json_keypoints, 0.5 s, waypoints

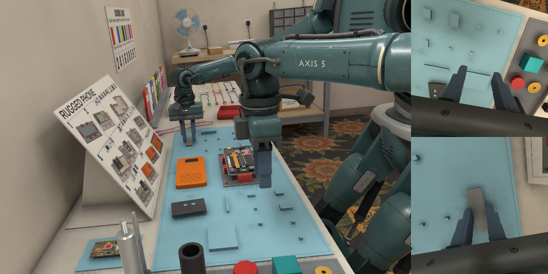R 554 -233 15, 0 0 -100, 100 -6 0, 20. L 401 284 124, 0 0 -100, 0 100 0, 40. Base. Camera 497 817 408, 0 -94 -35, -100 3 -9
{"right": {"points": [554.0, -232.8, 135.4, 533.7, -232.0, 15.4, 574.1, -234.3, 15.4]}, "left": {"points": [400.4, 283.8, 244.2, 401.0, 314.3, 124.3, 400.7, 254.2, 124.1]}, "base": [0.0, 0.0, 0.000]}

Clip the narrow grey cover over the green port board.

{"right": {"points": [551.4, -228.2, 163.2, 531.9, -228.5, 43.3, 570.5, -228.6, 43.2]}, "left": {"points": [400.6, 283.8, 244.0, 401.2, 314.2, 124.1, 400.9, 254.1, 124.0]}, "base": [-0.2, 0.0, 0.000]}
